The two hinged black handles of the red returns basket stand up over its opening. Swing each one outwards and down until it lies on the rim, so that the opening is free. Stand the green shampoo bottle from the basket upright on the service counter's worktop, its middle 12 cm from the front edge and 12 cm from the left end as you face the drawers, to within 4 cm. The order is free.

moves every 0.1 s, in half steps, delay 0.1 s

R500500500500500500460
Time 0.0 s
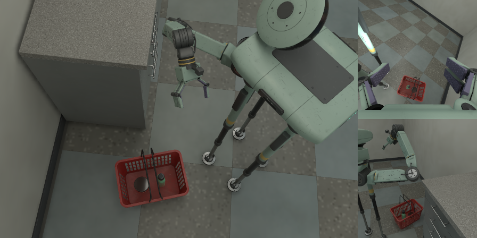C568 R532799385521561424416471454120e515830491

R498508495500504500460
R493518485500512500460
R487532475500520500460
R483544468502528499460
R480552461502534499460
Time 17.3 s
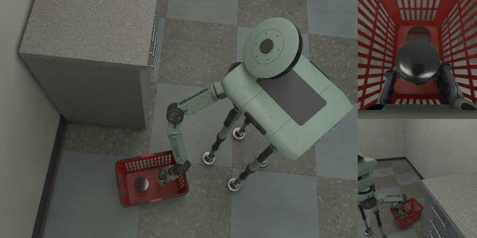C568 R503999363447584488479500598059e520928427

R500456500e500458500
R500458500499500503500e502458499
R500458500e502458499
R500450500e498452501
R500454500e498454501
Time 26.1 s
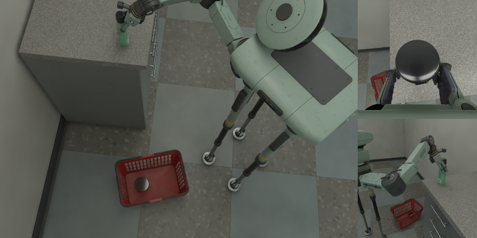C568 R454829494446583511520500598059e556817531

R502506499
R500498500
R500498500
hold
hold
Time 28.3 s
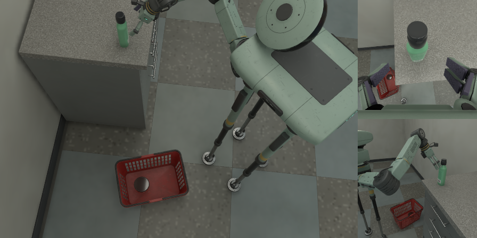C568 R473816490445583511520500598120e567810534

R547466492
R532476494e508490499
R518486496e502496499
R505496498e497498499
hold
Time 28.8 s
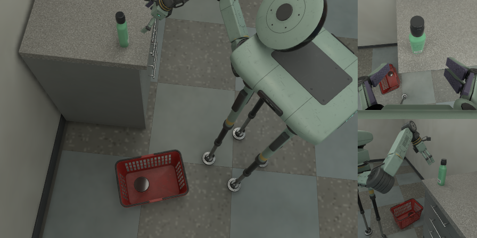C568 R483809488446583511520500598120e570807534

hold
hold
hold
hold
hold
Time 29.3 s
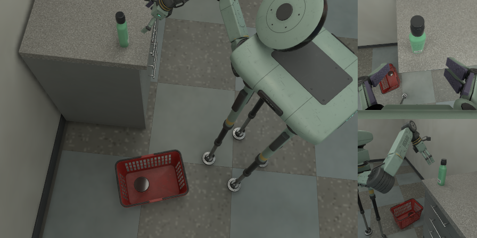C568 R483809488446583511520500598120e570807534

hold
hold
hold
hold
hold
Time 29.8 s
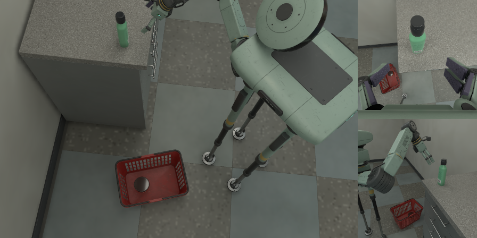C568 R483809488446583511520500598120e570807534

done
